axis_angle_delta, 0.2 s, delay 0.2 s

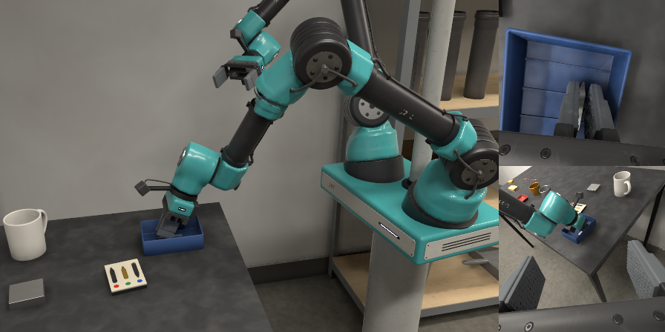R 432 -271 311, 75 57 -32, 58 -81 -7, 94. L 700 -26 24, 44 -6 -90, -15 -99 0, 10. Camera 920 1051 656, -35 -85 -39, -93 38 0

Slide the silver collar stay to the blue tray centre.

left position: -0.1 0.5 0.0; gripper: 0.7
